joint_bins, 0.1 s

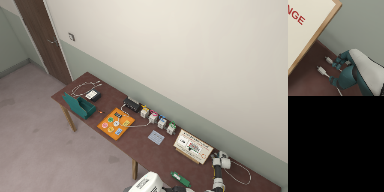R joints -6 61 65 53 -32 20, 366 -718 60, 8 -2 -100, 82 -56 8, 27, tips 15 26 124, 24 67 125, 6 68 125, -10 40 66, -22 39 60. Torso joints 412. Base. Camera -180 78 1617, 65 -10 -76, -10 -99 4

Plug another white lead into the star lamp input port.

139 122 119 132 123 114 70 128 128 128 128 128 128 128 128 128 128 128 128 128 128 128 128 128 128 128
